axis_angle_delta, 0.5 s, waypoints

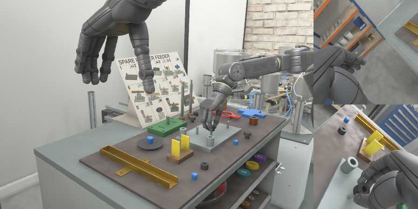R 443 -58 68, -1 5 -100, 17 98 5, 13, tips 12 27 104, 19 52 105, 5 53 105, -8 35 47, -19 35 42. L 300 454 324, 0 0 -100, -100 0 0, 81, tips 13 10 103, 18 -89 104, 3 -90 105, -11 -90 102, -24 -88 86. Base. Camera 29 688 397, 64 -71 -29, -75 -67 0

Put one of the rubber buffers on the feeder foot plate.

right position: 0.0 0.0 -2.2; rotation: 0.34 -0.77 -0.54 0.1; gripper: 0.0; thumb: 0.1 2.0 -0.7; index: -0.1 -0.9 -0.3; middle: -0.1 -1.1 -0.5; ring: 0.0 -0.1 0.1; little: 0.0 0.0 0.0
left position: 0.0 0.0 0.0; rotation: -0.99 0.15 -0.01 0.1
base: 0.0 0.0 0.0
